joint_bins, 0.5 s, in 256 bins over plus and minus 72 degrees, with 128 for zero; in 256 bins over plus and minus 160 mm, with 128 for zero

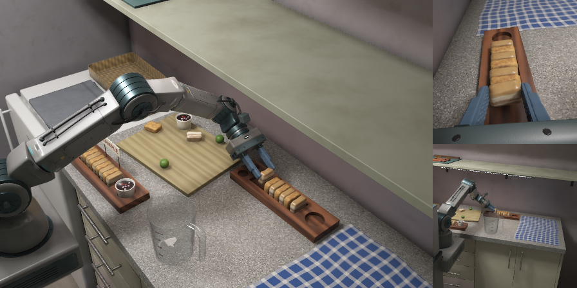R joints 14 58 20 71 -83 79 -53, 706 -225 65, 4 -87 -50, -100 -2 -3, 43. Torso joints 538. Base. Camera -56 -1026 979, 48 65 -60, 81 -59 0

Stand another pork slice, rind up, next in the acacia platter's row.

128 129 127 127 128 128 126 99 128 128 128 128
